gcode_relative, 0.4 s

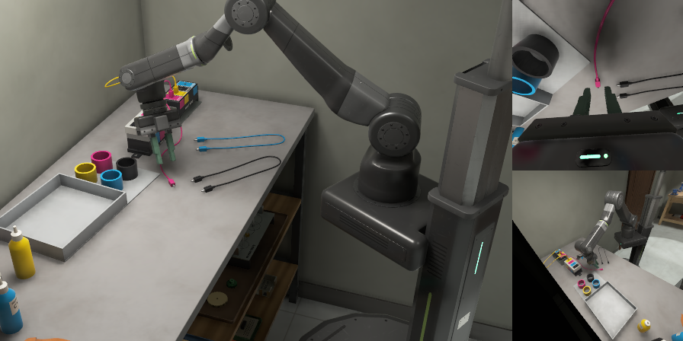R 530 340 906, -42 10 -90, -24 -97 0, 26. Base. Camera -735 1158 1810, 63 -57 -53, -67 -75 1

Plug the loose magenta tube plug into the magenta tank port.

G91 G1 X-19.0 Y3.8 Z-33.6 A0.3 B0.4 C0.0 S25.9
